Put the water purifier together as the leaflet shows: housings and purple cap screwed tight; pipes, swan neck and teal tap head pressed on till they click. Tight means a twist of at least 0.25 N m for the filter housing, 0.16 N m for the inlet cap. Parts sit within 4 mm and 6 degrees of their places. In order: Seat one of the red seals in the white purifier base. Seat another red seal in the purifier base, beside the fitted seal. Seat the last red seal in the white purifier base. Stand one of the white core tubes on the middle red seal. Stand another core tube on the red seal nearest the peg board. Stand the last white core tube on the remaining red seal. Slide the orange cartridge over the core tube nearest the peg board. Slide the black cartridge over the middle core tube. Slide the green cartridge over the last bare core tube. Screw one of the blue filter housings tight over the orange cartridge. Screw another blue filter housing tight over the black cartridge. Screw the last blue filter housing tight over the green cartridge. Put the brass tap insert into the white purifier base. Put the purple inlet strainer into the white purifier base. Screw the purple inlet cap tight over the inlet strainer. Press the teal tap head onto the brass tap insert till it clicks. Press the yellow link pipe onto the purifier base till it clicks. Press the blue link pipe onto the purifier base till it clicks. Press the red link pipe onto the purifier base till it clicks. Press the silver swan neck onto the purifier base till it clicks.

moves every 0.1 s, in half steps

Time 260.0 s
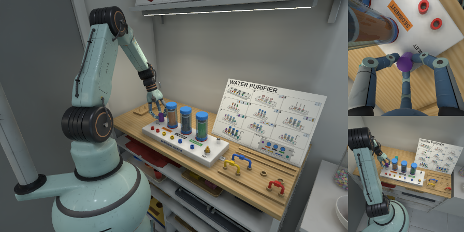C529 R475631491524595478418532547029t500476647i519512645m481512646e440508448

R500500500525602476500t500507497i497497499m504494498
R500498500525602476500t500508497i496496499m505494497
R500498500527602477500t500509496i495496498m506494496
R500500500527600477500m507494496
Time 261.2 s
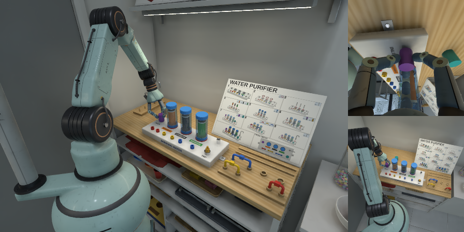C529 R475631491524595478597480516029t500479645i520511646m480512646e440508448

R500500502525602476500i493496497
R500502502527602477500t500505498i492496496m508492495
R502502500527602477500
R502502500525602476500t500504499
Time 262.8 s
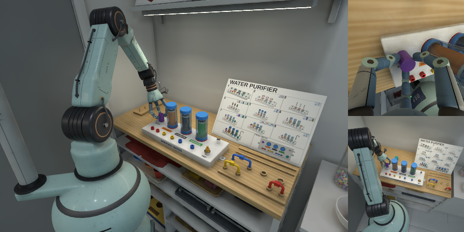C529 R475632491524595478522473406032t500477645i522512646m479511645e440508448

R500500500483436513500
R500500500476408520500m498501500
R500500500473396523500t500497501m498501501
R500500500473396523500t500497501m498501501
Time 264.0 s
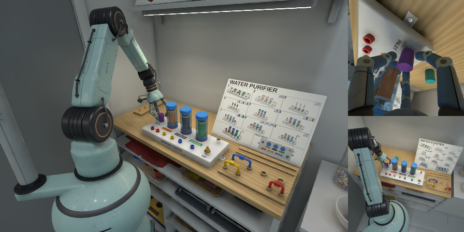C529 R475632491524595478554505584044t500470646i526515646m474515646e440508448

R500500500473394523500
R500500500473394523500
R500500500473398523500
R500500500471396523500
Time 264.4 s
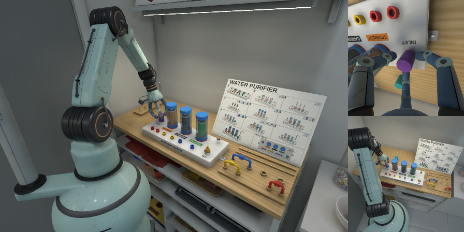C529 R475632491524595479475527593044t500470646i526515646m474515646e440508448

R500500500473396521500
R500500502473394523500
R500500500473394523500
R500500500473398521500
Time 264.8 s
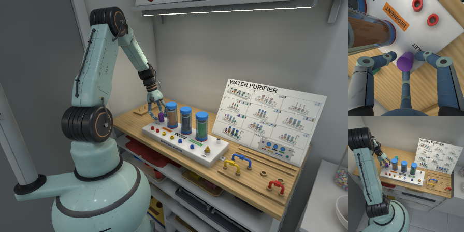C529 R475632491524595478413531539044t500470646i526515646m474515646e440508448

R500500500473398521500
R500500500473396523500
R500500500473396523500
R500500500473396523500
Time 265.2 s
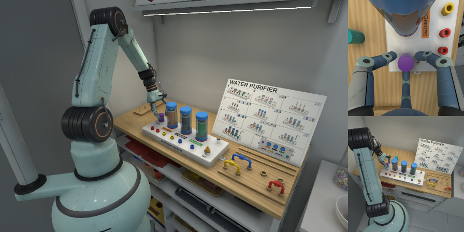C529 R475632491524595478410514460044t500470646i526515646m474515646e440508448

R500500500473396521500
R500500500473398521500
R500500500478418518500
R500500500485440513500
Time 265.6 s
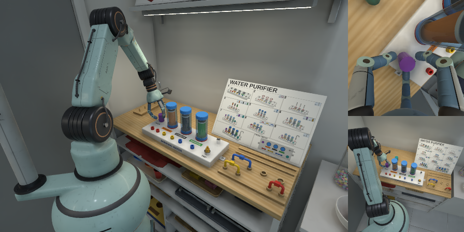C529 R475632491525594478460489409044t500470646i526515646m474515646e440509448

R500500500492466509500
hold
hold
hold
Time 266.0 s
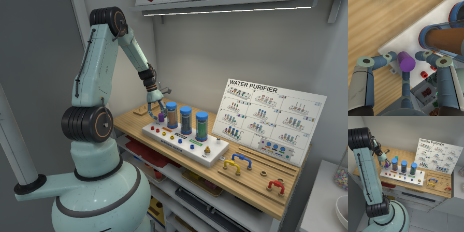C529 R475632491524595478474485405044t500470646i526515646m474515646e440508448

R500500500500502498500t500511500i490494500m509495500
R500500500500504498500
R500500500502508498500t500508500i493496500m507496500
R500500500504514499500t500501499i496497498m503498499
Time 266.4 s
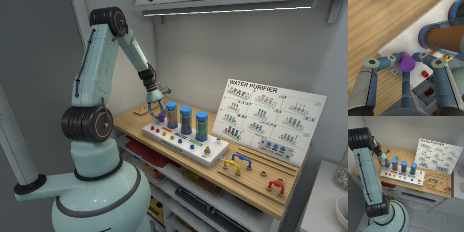C529 R475632491524595478469486406030t500478647i521512648m480512647e440508448

R500500500507528493500t500504497i492495495m506496496
R500500500513548488500i492496496
R500500500520574484500m505496497
R500500500524594480500i493498497m504496498
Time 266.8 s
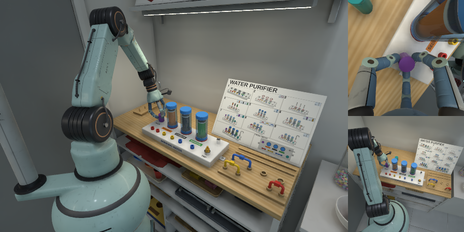C529 R475632491524595478431501428029t500478646i520510646m481512645e440508448

R500500502525600478500i492498497
R500500502527602477500t500505498i491498497m505494498
R500500500527602477500t500506497i490498496m507493497
R500500500527604477500t500507497
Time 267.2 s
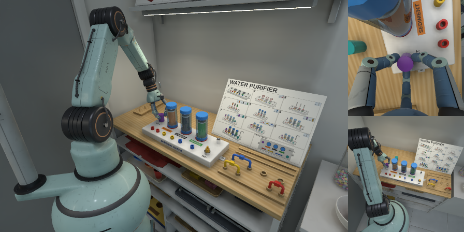C529 R475632491524595478403524499029t500477646i519510645m481512645e440508448

R500500500527604477500t500506498i492500498m505494498
R500500500527602477500t500505498i495501499m503494498
R502500500525602476500
R502500500525602476500
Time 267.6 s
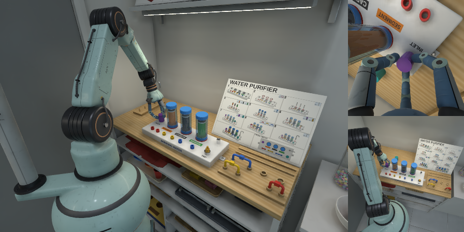C529 R475632491524594478437533571029t500476646i518511645m480511646e440508448

R500500500527602477500t500507497i495498499m505495497
R500500500527602477500i494497498m507495497
R500500500527602477500t500508497i493496498m508495496
R500500500527602477500
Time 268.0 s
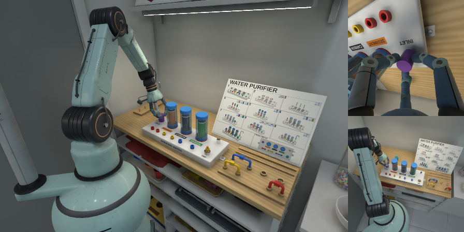C529 R474632491524595478512519597028t500477646i518511645m480510646e440508448

R500502500527602477500m509495496
R500502500525602478500m509494496
R500502500527604477500
R502502500527604477500
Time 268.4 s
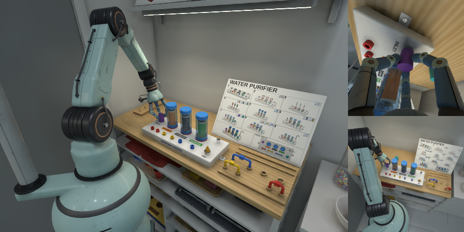C529 R474632491524595478578494562028t500479645i518511645m479512647e440508448

R500500500527602477500m510492495
R500500500525602476500t500502499i496499499m507494496
R500500500525604476500m507493496
R502502500525602476500i495498498
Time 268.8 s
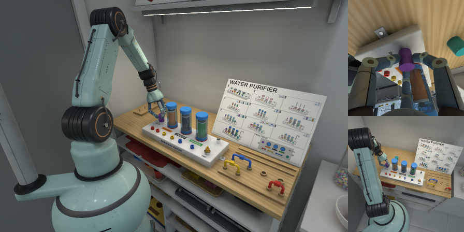C529 R475632491523595478595473486029t500479645i519511646m480512647e440509448

R500502500527604475500i494498498
R500500500527602475500t500504499i493497497m508492495
R500502500527602477500i491496496
R500502500525600478500t500505499i490496496m508492495
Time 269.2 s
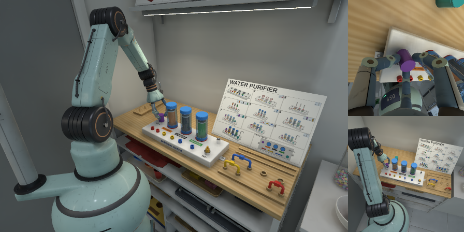C529 R475632491524595479551469420028t500479645i520511647m481511645e440508448

R500502500520582482500
R500502500515562485500
R500502500508534491500i489496495m506493497
R500502500503512496500
